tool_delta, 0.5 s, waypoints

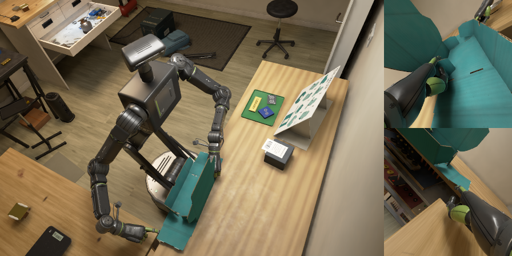R -373 1322 367, 20 98 -2, 97 -20 -15, 0, tips 31 83 87, 26 142 98, 5 40 64, -10 38 59, -22 38 54. L -39 1283 635, -6 94 -33, 12 34 93, 0, tips 29 -85 80, 30 -146 93, 5 -40 64, -10 -38 58, -22 -38 54. Base. Camera 2138, -8 79 60, 99 11 0

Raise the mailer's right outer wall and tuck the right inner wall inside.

R487532456501503482501t500500500i502504496m500500500r500499500l501500500 L500507512495499501500t500500501i502505506m500500500r500500500l500500500 B500500500
